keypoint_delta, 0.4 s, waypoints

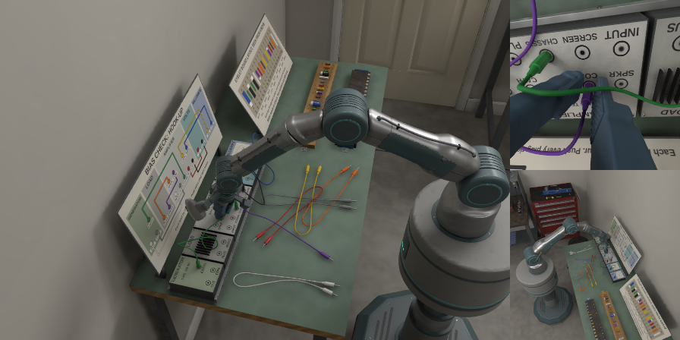R -176 1257 980, -21 96 16, -63 -1 -77, 15. Base. Camera 1328, -4 73 68, 100 5 0

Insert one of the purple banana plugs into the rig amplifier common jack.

R480490514529506480529507480 B500500500
